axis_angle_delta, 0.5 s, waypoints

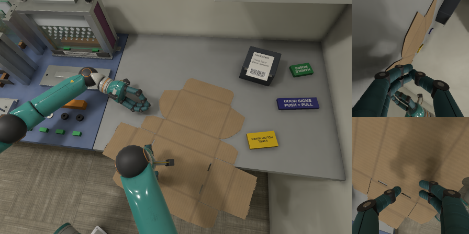R 577 -123 825, 13 11 -99, -74 -65 -17, 36, tips 0 -28 145, 12 26 147, -12 25 146. L 735 37 832, 21 -94 -28, 47 -15 87, 0, tips 0 5 144, 12 -3 145, -12 -3 145. Base. Camera 544 -319 1505, 29 32 -90, 60 -79 -8

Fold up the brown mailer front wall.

right position: -6.6 -2.7 -0.2; rotation: 0.67 -0.74 -0.01 29.5; gripper: 2.4; thumb: 0.0 0.5 0.1; index: 0.0 -0.4 0.0; middle: 0.0 -0.4 0.0
left position: -0.1 0.0 0.0; rotation: -0.41 -0.24 -0.88 0.2; thumb: 0.0 0.1 0.0; index: 0.0 -0.1 0.0; middle: 0.0 -0.1 0.0
base: 0.0 0.0 0.0
